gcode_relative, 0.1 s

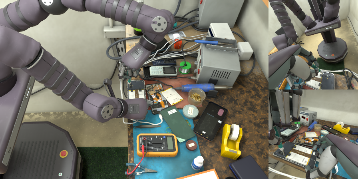R 638 15 796, 5 50 -86, 100 0 6, 36, tips 16 6 133, 16 80 134, 7 35 80, -9 32 70, -22 32 62. L 613 111 885, -8 8 -99, 81 59 -1, 3, tips 15 -33 139, 24 -49 140, 7 -53 141, -9 -29 61, -22 -33 54. Camera 604 -506 1549, 3 63 -78, 100 -4 1

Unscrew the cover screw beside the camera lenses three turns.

T1 G91 G1 X0.0 Y0.0 Z0.0 A0.0 B0.0 C0.0 S34.8
T1 M100 (thumb) -0.6 -1.2 0.3
T1 M100 (index) -1.1 0.9 0.7
T2 G91 G1 X-0.2 Y0.1 Z-1.4 A0.0 B0.0 C0.0 S0.0
